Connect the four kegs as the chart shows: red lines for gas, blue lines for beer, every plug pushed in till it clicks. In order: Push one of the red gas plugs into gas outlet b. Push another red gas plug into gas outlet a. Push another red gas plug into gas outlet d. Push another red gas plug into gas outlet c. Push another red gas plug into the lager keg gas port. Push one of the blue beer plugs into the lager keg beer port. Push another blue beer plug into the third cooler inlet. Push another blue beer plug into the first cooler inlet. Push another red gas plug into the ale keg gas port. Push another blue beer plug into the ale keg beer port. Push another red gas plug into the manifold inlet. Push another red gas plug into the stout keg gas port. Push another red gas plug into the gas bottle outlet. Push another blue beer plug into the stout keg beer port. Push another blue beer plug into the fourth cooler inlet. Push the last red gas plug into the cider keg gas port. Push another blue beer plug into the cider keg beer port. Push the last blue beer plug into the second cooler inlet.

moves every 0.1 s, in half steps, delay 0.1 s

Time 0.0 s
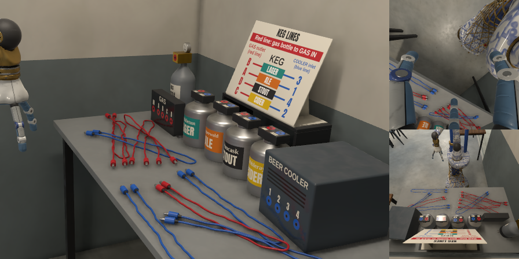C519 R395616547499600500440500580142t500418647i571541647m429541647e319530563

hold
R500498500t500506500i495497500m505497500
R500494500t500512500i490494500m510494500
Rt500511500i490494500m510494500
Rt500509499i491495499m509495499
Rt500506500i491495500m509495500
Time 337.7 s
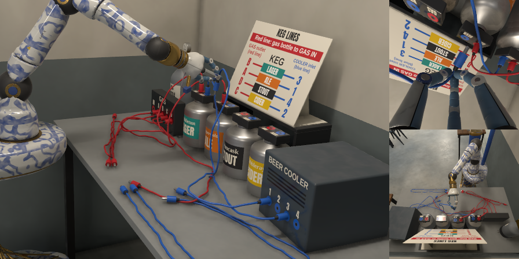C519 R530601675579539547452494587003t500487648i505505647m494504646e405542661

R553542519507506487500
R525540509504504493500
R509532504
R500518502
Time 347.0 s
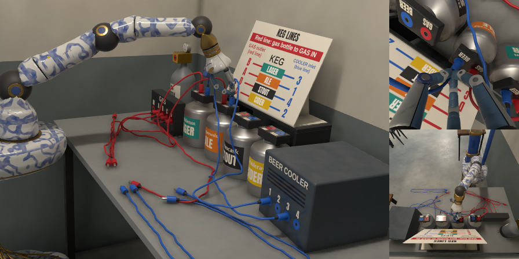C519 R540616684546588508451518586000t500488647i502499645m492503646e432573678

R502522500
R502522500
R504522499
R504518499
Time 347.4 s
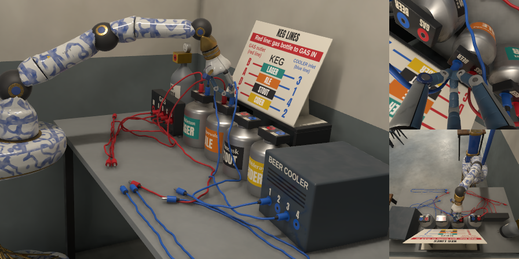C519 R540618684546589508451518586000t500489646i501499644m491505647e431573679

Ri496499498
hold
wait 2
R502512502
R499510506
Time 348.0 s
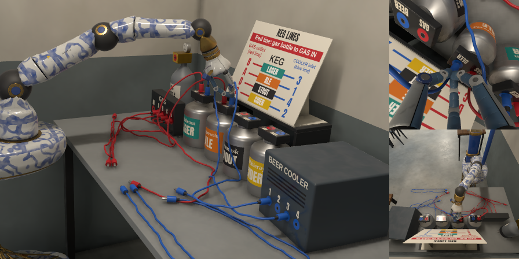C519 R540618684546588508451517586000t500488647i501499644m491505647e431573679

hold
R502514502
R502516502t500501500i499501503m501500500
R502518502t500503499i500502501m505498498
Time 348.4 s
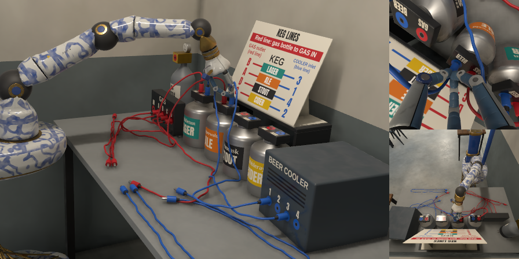C519 R540618684546589508451518586000t500488647i501499644m491505647e431573680

R504520501t500507497i497500499m509495495
R504520501m511494494
Rt500508497
hold
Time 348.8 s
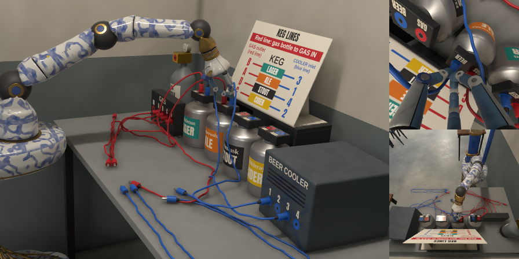C519 R540619685546588508452518586003t500487647i498498643m490506648e430572680

hold
R502520502
R500522502
R500522502
R498516502
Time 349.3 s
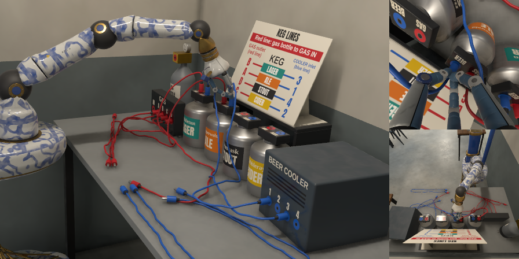C519 R539619685546588508452518586002t500487647i498498643m489506648e430572681

R499516504
R503516507
R505516507t500508496
R509516508
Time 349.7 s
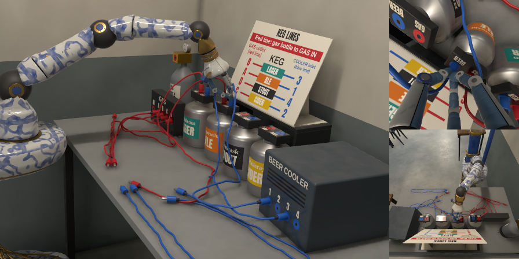C519 R539620685546588508452518586003t500487648i498498643m489505648e429571681

R511516506
R511516504
R510516500
R511516498
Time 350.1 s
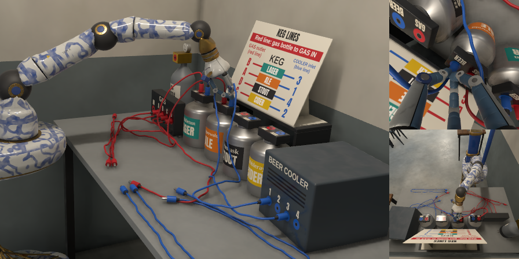C519 R540620685546588507452518586002t500487647i499498643m490506647e430573680

R507516495
R503518495
R501518496m510494495
R498516498
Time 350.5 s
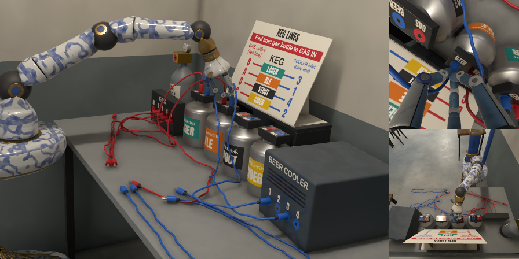C519 R540620684546588508451518586002t500487647i498499643m490506648e430573680

R498516500
R500516502
R504516503
R507516504
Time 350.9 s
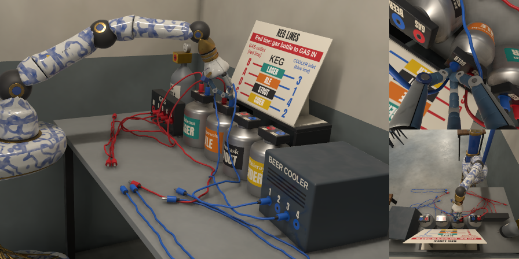C519 R539620684546588508451518586002t500487647i498498643m489506648e429571681

hold
hold
R506510501
R506502501
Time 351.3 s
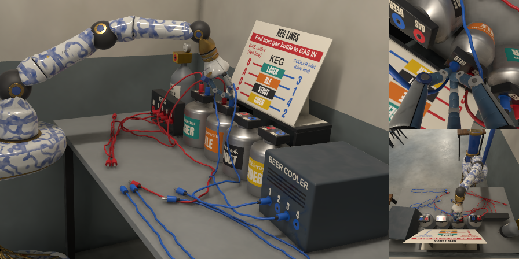C519 R539620684546588508452518586002t500487647i498498643m490506648e430572681

R506496501
R504492503
R502492502
hold
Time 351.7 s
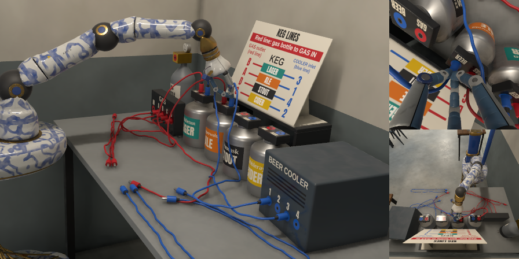C519 R540619685545589508451517586000t500489646i500499644m492506647e431573680

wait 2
Rt500505497i499500499m507494495
Rt500500498i506504501m501498497
Rt500495500i514509503m494502499
Rt500494500i516510503m492503499
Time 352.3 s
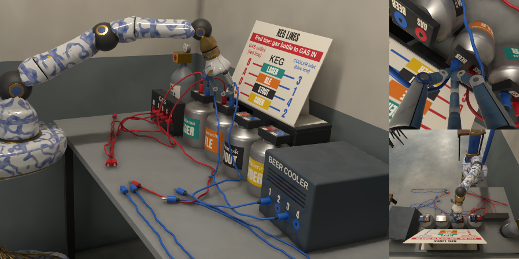C519 R540619685545589508451517586001t500487646i502500644m491507647e431573679

Rt500494500
Rt500495501
hold
hold
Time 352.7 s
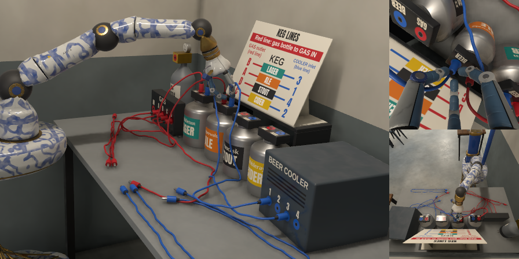C519 R540619685545589508451517586022t500480647i516509646m484510646e431573679

R496492497t500499500
R489480496
R469464492
R442452486498500502500t500501499
R413454476495500505500e421414519
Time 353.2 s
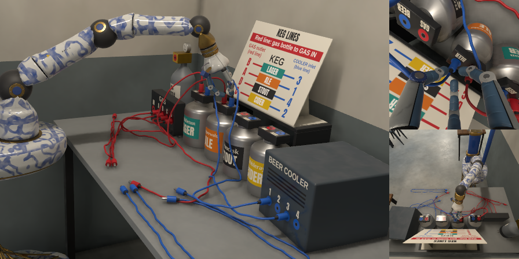C519 R538616684545589508451517586023t500479647i516509646m484510646e428569680

R394472468488500508500t500502500e407412518
R385496465484498511500e406426522
R380518466481498514500e412450533
R382534466478500516500e423476550
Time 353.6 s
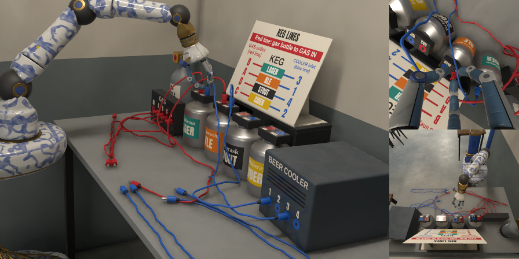C519 R517609678542591502450521584022t500481647i516509646m484510646e409551685

R386544469476500518500e432494562
R389550474476500520500e441510570
R390558478475500522500e448524577
R393564485475500522500e451530572
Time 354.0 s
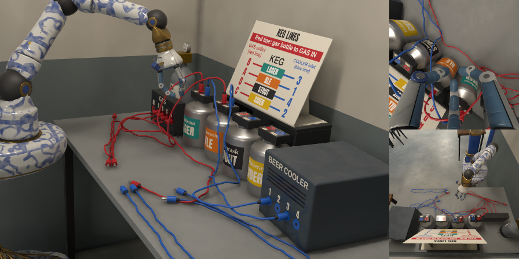C519 R492617671532594489447528580022t500481647i516509646m484510646e393548696

R396570491475500522500e452540574
R398572492475500522500e455544571
R400572492478498520500
R398572490480498518500
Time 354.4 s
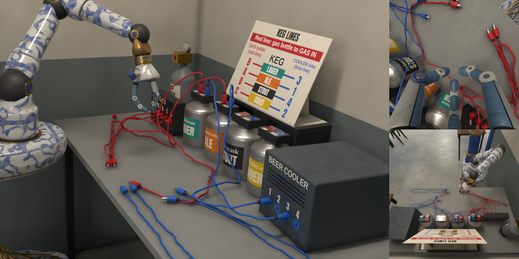C519 R470631668519594474442533575022t500481647i516509646m484510646e382554710

R396572487482500517500
R411570486485500515500
R433568489490500510500
R461560492494500507500
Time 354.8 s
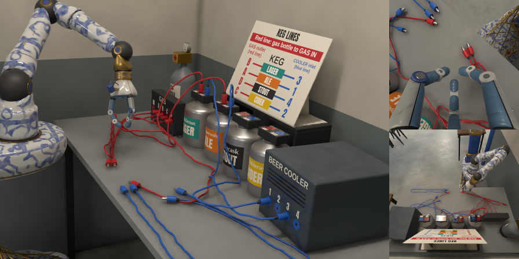C519 R449646665510592462438535570022t500481647i516509646m484510646e373560718

R482542496
R496526497
hold
R500502500
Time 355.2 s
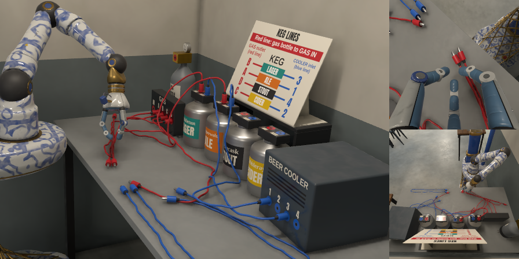C519 R444656664507591460437535569022t500481647i516509646m484510646e373563720

hold
hold
R500514500
R500532498504498501500
R503556496508494500500
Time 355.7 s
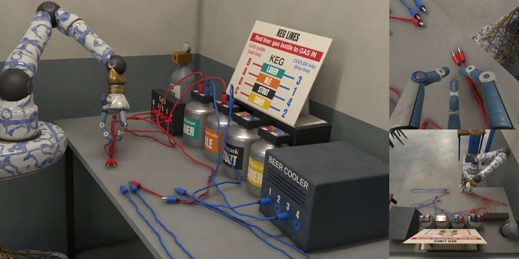C519 R444657664507591460437535569022t500481647i516509646m484510646e374563721

R501568496510492500500
R500562498
R500550500
R500536500
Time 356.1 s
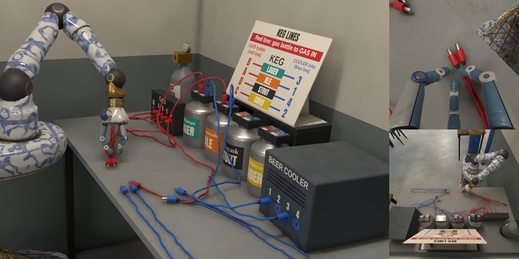C519 R444670663507593465434531568022t500481647i516509646m484510646e382564719

R500526502
R500516500502500500500
R500510500
R500508498i500502501m498502502
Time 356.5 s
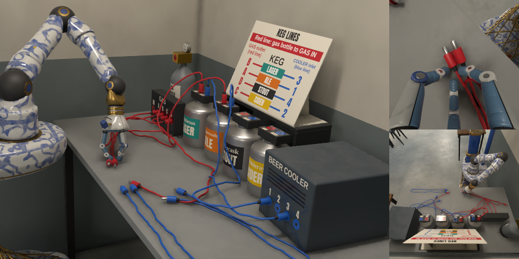C519 R444676664508593465434531568020t500481647i516508646m485508645e386566720

Rm497503503
Ri500503501
Rm495504504
Rt500503500i498502501m498503503
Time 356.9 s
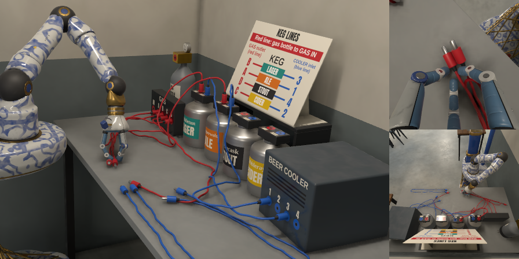C519 R444676664507594466434530568019t500481647i516507646m486507644e386566719

Rt500505500i496500501m501501502
Rt500505500m501500502
Rt500505500i498501500m502500502
Rt500505500i500502500m502500502
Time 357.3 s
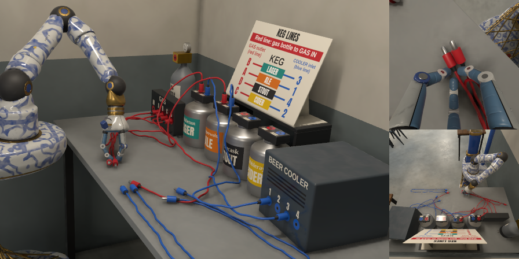C519 R444676664507594466434530568014t500485647i515507647m488506645e386566719

Rt500505500m503500501
R500506498t500505500m503499501
Rt500506500m503499501
R500506498t500506500m503499501
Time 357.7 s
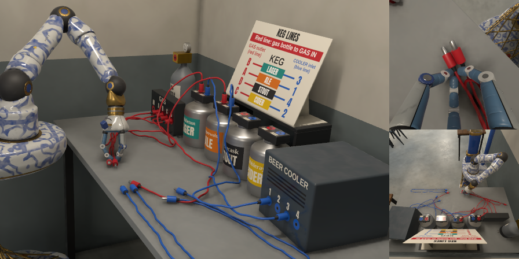C519 R444676664507594466434530568007t500491647i515507646m493504646e386566719

Rt500507499m504498500
Rt500507499
Ri500502500m504497500
hold
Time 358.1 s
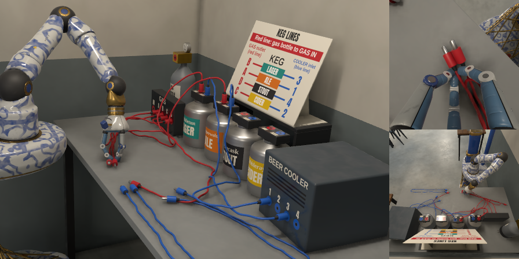C519 R444676664507594466434530568004t500493649i516507646m495503647e386566719

Rm505497500
Rt500510495i495500499m504497497
Rt500514493i491497497m508495494
Rt500516491i487495495m511493492
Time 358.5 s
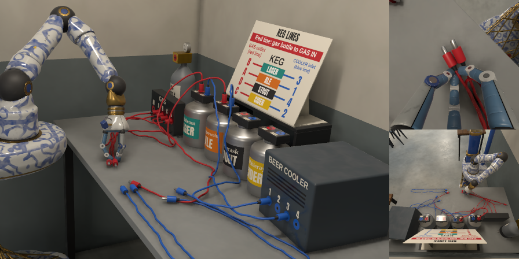C519 R444676664507594466434530568004t500493650i517507646m496503647e386566719

hold
hold
R500498498
R500486500
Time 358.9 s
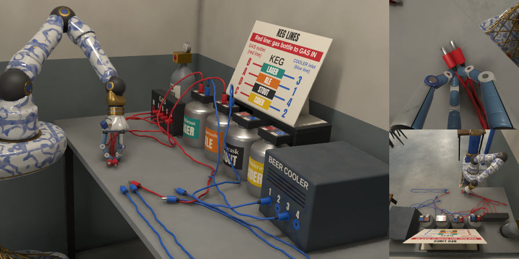C519 R444676664507594466434530568002t500494649i515507646m496503646e386566719

R500464502
R497444504t500513493i491496496m510492493e466472489
R498432508t500512494i493497497m509493495
R498430512t500513493i491496496m510492493
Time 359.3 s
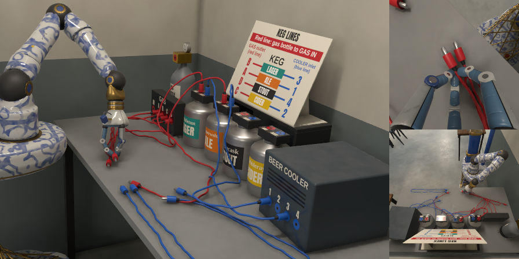C519 R444671664508594466434530568002t500495649i515507646m496504647e382563718

R498442512t500514493i490495496m511492493
R498462508t500515492i490495495m512491492
R499482504
Rt500513493i491496496m510492493
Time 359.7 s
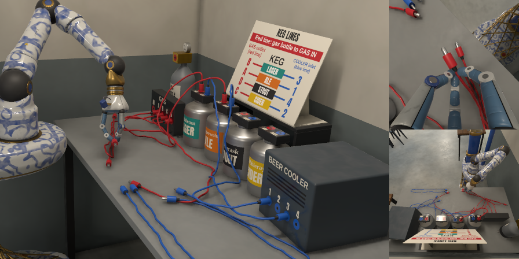C519 R443658666508594466434530568002t500495649i515508646m496505647e374559717

Rt500510495i495498498m507494496
Ri496499499m505495497
R500498500t500509495
R502486502
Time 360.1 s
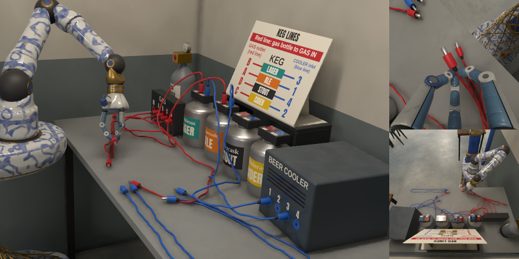C519 R443657666508594466434530568003t500495649i515508646m496505647e373559717

R500470510500498500500m506494496
R496446528499490504500
R494428550498480508500t500510495i495497498e449494502
R494422572498466512500t500511495i494497497m508493495e444504507
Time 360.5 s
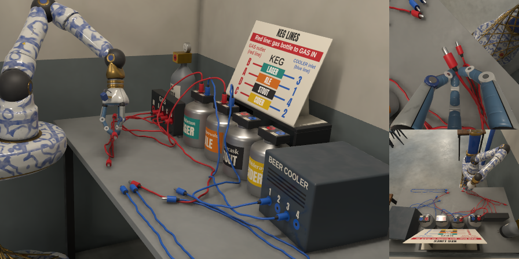C519 R443651669508594466432530567003t500495649i515509646m495505647e369557716

R492426588497456516500t500512494i492496497m509493494e445514511
R488430600500448518500i491495496m510492493e451500498
R485436603504442519500t500513493m511491493e459494492
R485444607511434516500t500514492i489494495m512490492e466480479
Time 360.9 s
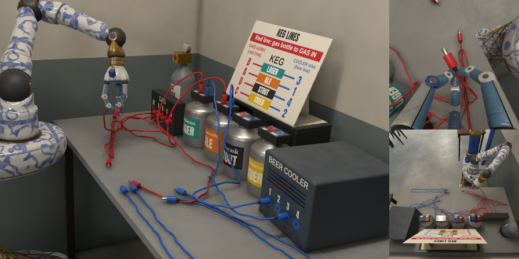C519 R441635687509594467413523543003t500495649i515508646m496505647e357558717

R484454611513432515500
R483462613516428513500
R485470617516426511500
R488482618517426506500
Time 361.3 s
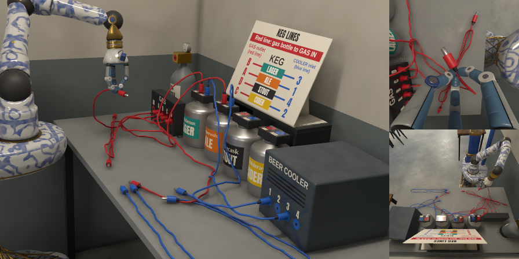C519 R438625710512597479401511498003t500496648i515508646m496505647e351553711

R492496621520426502500
R498512620520430500500
R505526617519434496500
R512542613520440492500
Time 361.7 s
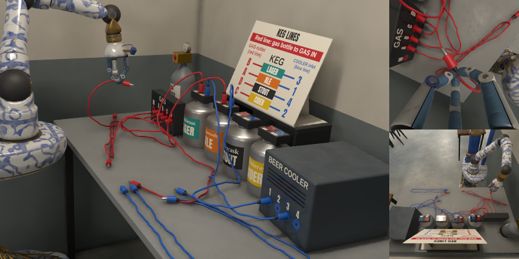C519 R436624735515599497414512450003t500496648i515509646m496506647e353548706

R517554606520446490500
R528566595520460490500
R534576584522474492500
R542590566522486494500
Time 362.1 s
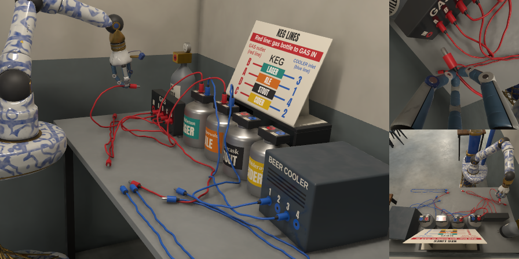C519 R439633755518598513438521425003t500496648i515509646m496506647e360551711

R546596544520494494500
R540592526515498495500
R530580514
R517558507
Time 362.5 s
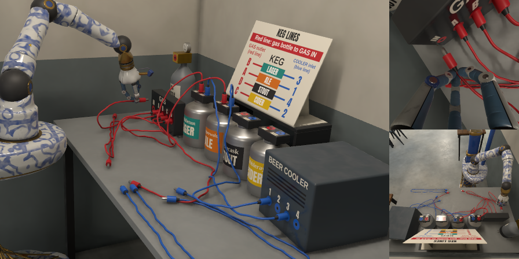C519 R449654769520594527446534423003t500496648i515509646m496506647e371560718

R509538504504500499500
R504518501
R502506498t500511494i493496496m508492494
Rt500508496i496497498m505493496
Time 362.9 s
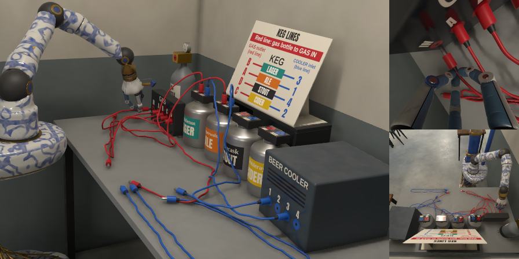C519 R451663770520593530446536424003t500496648i515509646m496506647e375563720

hold
hold
hold
R499500504500502500500
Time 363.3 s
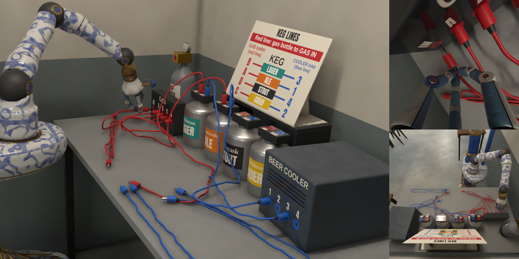C519 R451663770520593530446536424003t500496648i516509646m496506647e375563720

R498502508500504500500
R498504512500506498500
R499504514500508498500
R502502513500506498500
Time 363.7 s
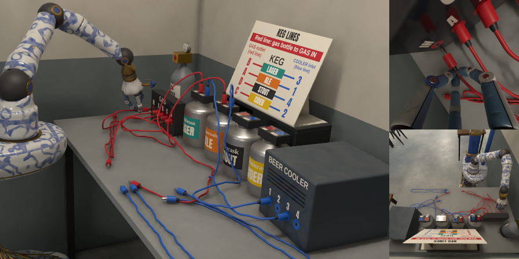C519 R451663771521593529445536425004t500496648i516509646m496506647e374564721

R503500507
R502500502
hold
hold
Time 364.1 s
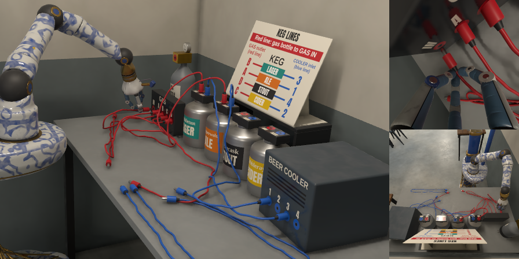C519 R451664773523593529443537427004t500496648i516509646m496506647e373566722

hold
R502500500502504498500
R504500503503506496500
R507500506
R511500506
